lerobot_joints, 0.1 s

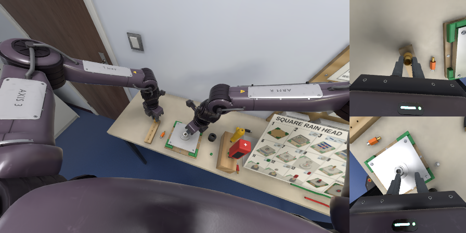R joints 101 28 -114 112 -55 -7 -59, 441 -26 100, 17 21 -96, 78 -62 0, 34. L joints 103 33 -126 94 -60 9 -62, 502 190 60, 0 1 -100, -52 -85 0, 19. Torso joints 785. Base. Camera 129 12 636, 58 9 -81, 16 -99 0
{"right_j1.pos": 100.8, "right_j2.pos": 27.7, "right_j3.pos": -114.2, "right_j4.pos": 112.4, "right_j5.pos": -55.3, "right_j6.pos": -6.9, "right_j7.pos": -59.1, "right_grip.pos": 31, "left_j1.pos": 103.0, "left_j2.pos": 33.0, "left_j3.pos": -126.3, "left_j4.pos": 93.8, "left_j5.pos": -60.5, "left_j6.pos": 8.6, "left_j7.pos": -61.6, "left_grip.pos": 18, "t1.pos": 784.7, "forward.pos": 0.0, "left.pos": 0.0, "turn_left.pos": 0.0}

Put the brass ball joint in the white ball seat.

{"right_j1.pos": 101.6, "right_j2.pos": 29.1, "right_j3.pos": -113.3, "right_j4.pos": 112.2, "right_j5.pos": -58.6, "right_j6.pos": -6.1, "right_j7.pos": -52.5, "right_grip.pos": 31, "left_j1.pos": 103.0, "left_j2.pos": 33.0, "left_j3.pos": -126.3, "left_j4.pos": 93.9, "left_j5.pos": -60.5, "left_j6.pos": 8.6, "left_j7.pos": -61.6, "left_grip.pos": 12, "t1.pos": 784.7, "forward.pos": 0.1, "left.pos": 0.1, "turn_left.pos": 0.0}
